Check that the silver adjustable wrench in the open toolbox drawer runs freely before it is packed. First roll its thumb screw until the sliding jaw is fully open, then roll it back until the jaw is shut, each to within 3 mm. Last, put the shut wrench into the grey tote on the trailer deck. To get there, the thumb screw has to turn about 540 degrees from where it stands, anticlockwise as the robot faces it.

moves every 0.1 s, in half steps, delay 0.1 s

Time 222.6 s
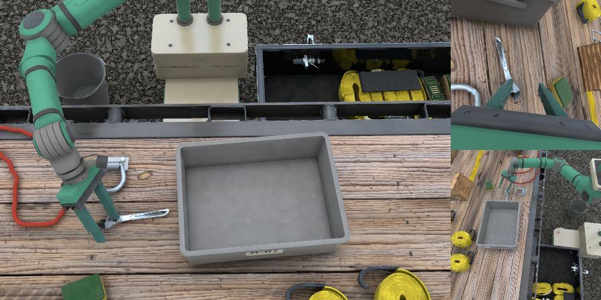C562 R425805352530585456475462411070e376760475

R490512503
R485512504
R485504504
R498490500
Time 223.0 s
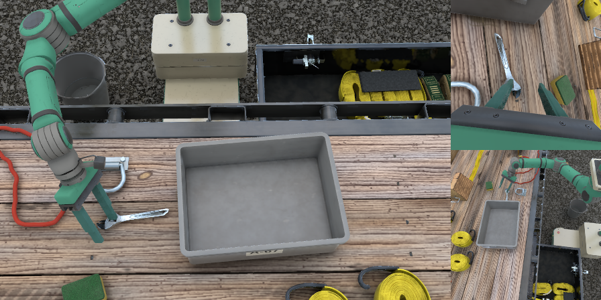C562 R422806353530585456474463411070e376761476

R505488497
hold
R504500499
R502500498
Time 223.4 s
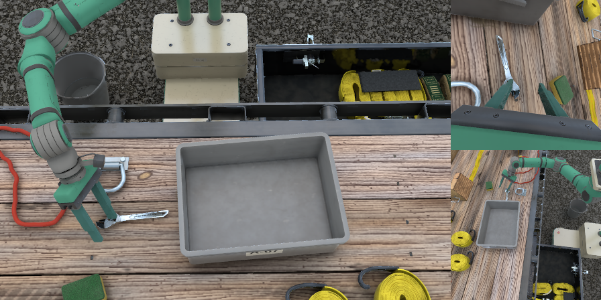C562 R423804353530585456475462411070e376760476

hold
R500490502504498501500
R499482504508494501500
R507484509514488502500
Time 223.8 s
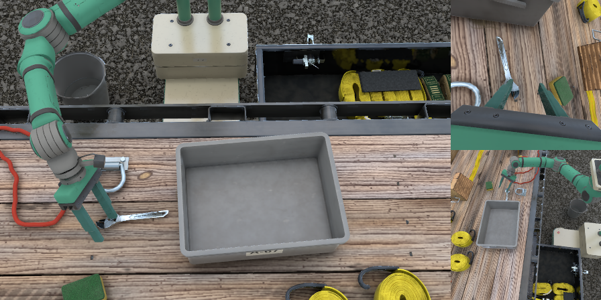C562 R423803353530586458476464410070e376759475

R512492514518482502490
R520500519522478505500
R521506523523478505488
R525510524526478504500
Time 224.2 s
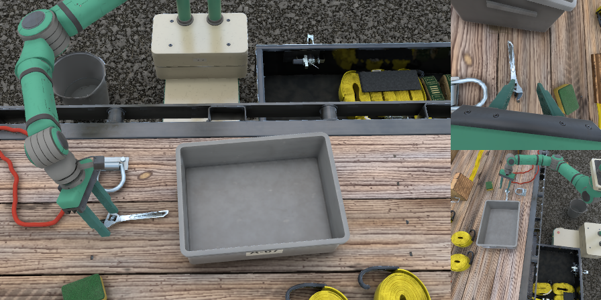C562 R427802356532591475490476403053e380753468

R523510523526478504492
R523510521522478503500
R520508519520482505500
R512506514514486504500
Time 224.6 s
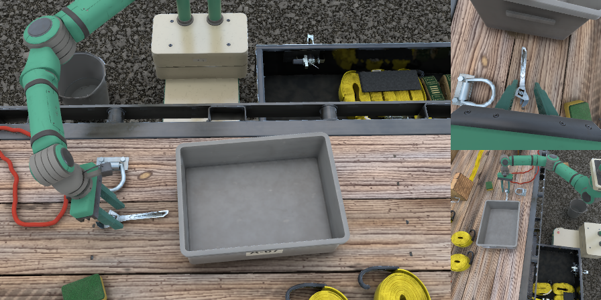C562 R431804361532595496507494400046e387748459

R507504507510492501500
R503502505506496501500
hold
hold
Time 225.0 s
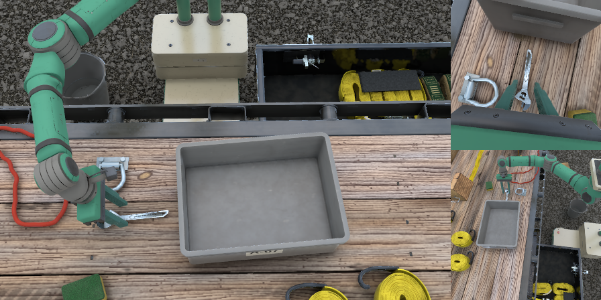C562 R433805363531595504513500401046e391747454

hold
R506514501500500500491
R510530501
R512534502
R510528501
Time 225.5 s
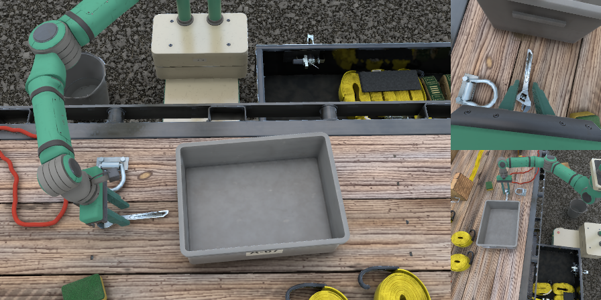C562 R434808363530595504513500401037e391748454

R506516501
hold
hold
R500500500500502500464
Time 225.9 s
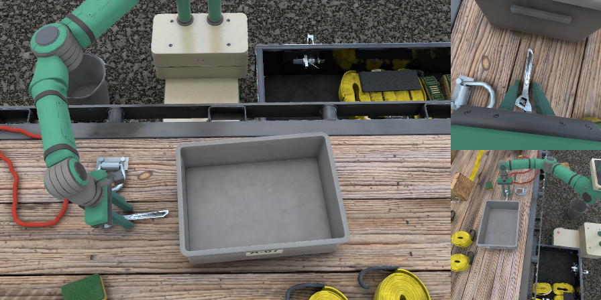C562 R435812363530595504513500401037e391750454

hold
hold
hold
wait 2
R498494498495500503500
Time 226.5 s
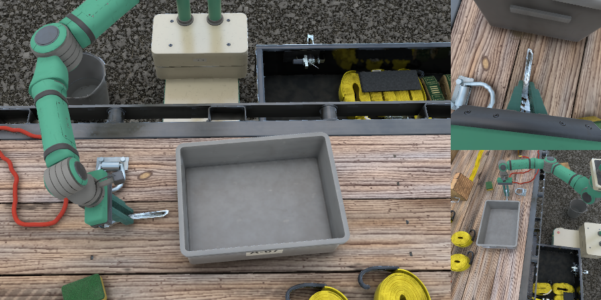C562 R435812363530595504512500401017e391750455

R499486496491500507500
R497476495484502512500
R495468495481502518500
R493454493477504519500
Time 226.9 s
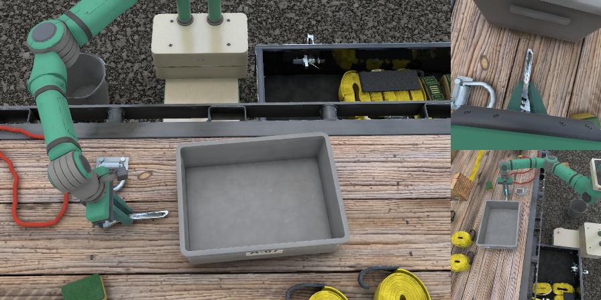C562 R435810363525597497511494401017e388749457

R495444493477506519500
R496424497484514512500
R498408498494522503500
R500398500498524498500e502452498
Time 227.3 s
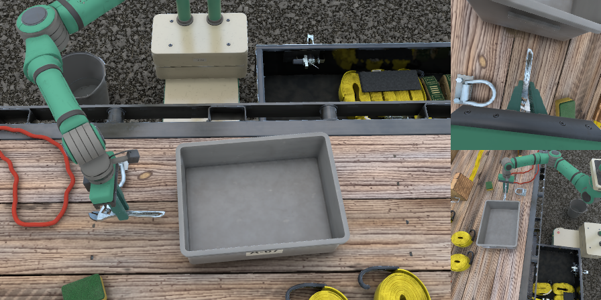C562 R434797361512597481507480402017e384740462

R508398501501526496500
R532410502501526494500
R558426504499526494500
R580454507499526492500
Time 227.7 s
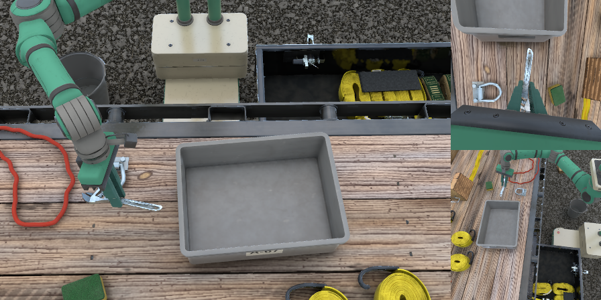C562 R437776362511597478487480403017e385729461

R593478511499526490500
R604496510499524490500
R606500511499522492500
R606502511501520492500
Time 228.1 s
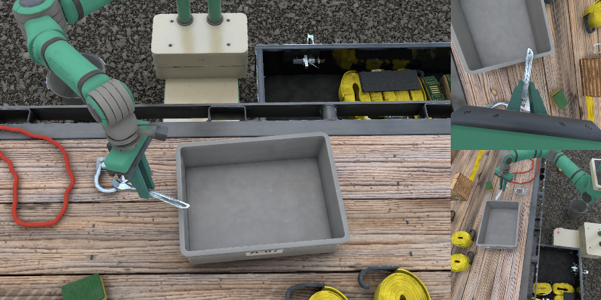C562 R457770364512596475467480408017e390725456

R601502514501520490500
R601502514499520490500
R604502510499520492500e546502462
R606506509499522492500
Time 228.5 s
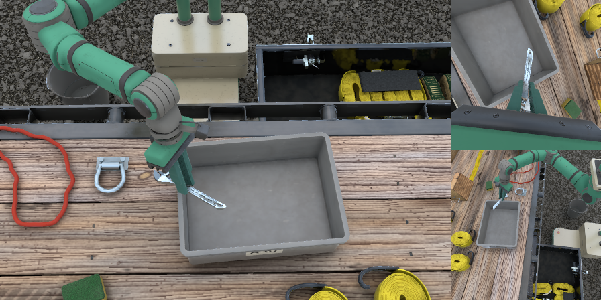C562 R479771367515595473451484414017e398724449

R604512508501522490500
R594528509501522490500
R581548509503520490500
R559570508505514491500
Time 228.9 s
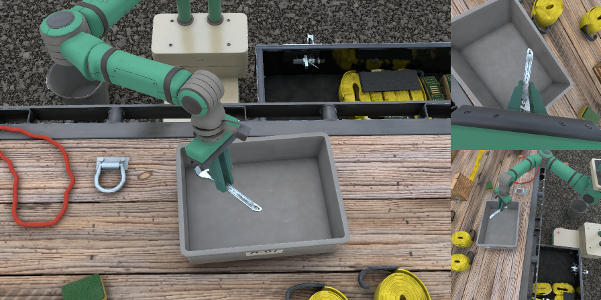C562 R502774370516595471436488424017e409725440

R542588506507508493500
R522596503507506493500
R512594504507506493500
R503580505505506495500e498558502
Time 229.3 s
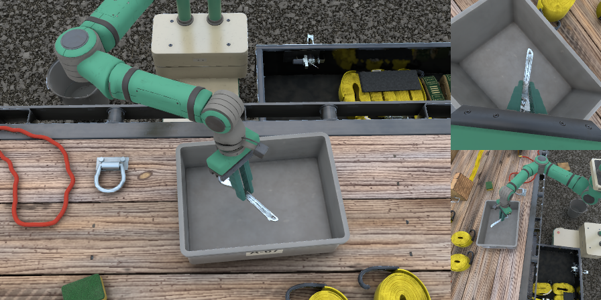C562 R512793371519595475430495429017e414735436

R504562503505504497500
R502542500
R500528500
R500520502
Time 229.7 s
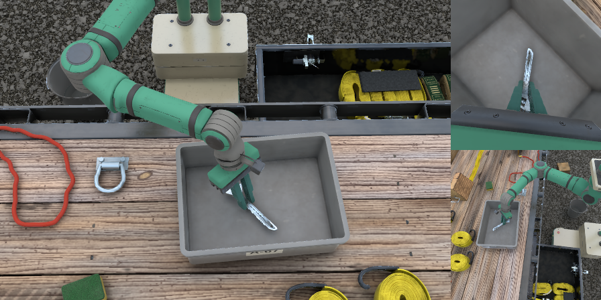C562 R513808371521595477427500431017e414746437

R500516500
R500508500
hold
hold
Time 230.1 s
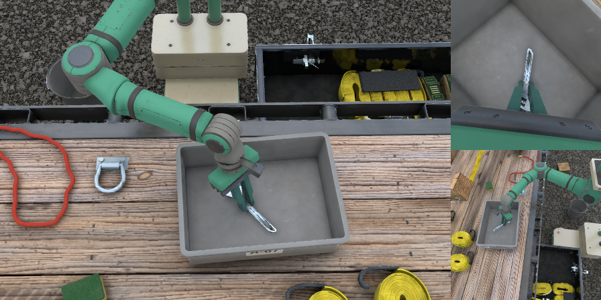C562 R513811372521595477427500431017e414747437

R500504500500500500523
hold
hold
hold
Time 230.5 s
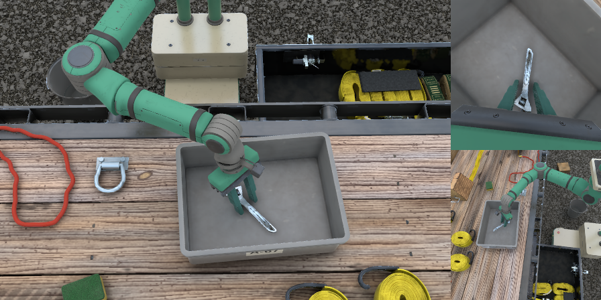C562 R513811372521595477427500431040e414747437

R500492500
R498478502
R495454503
R495428505
R495410507
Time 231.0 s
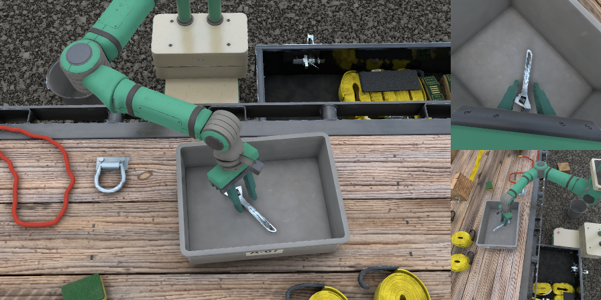C562 R512806372521595477427500431040e414744437

R495400507
R495402507
R495410505
R495428505
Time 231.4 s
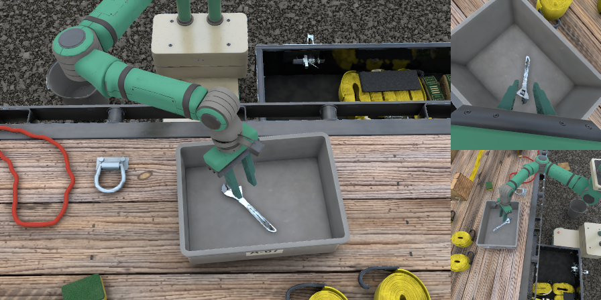C562 R511785373521595477427500431040e413732437

R497452504
R500472500
hold
hold
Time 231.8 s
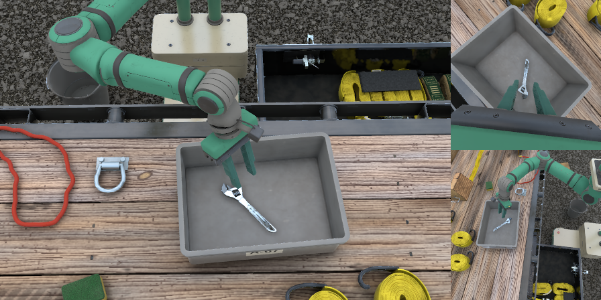C562 R511773374521595477427500431040e413725438

hold
hold
hold
hold
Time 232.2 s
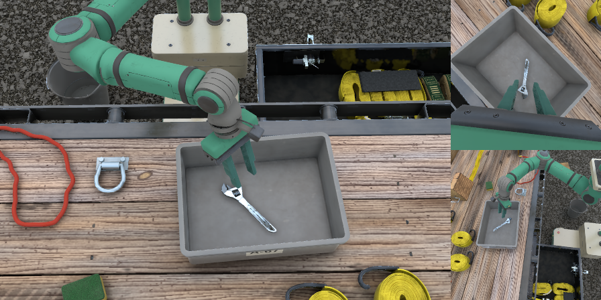C562 R511773374521595477427500431040e413725438

hold
hold
hold
hold
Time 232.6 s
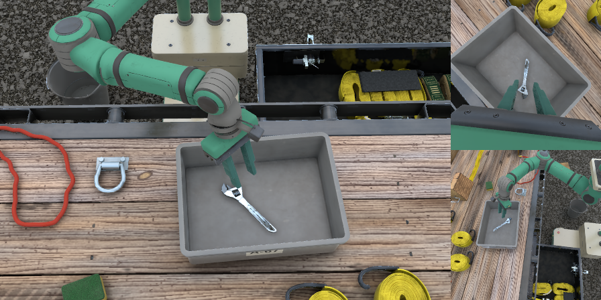C562 R511773374521595477427500431040e413725438

done
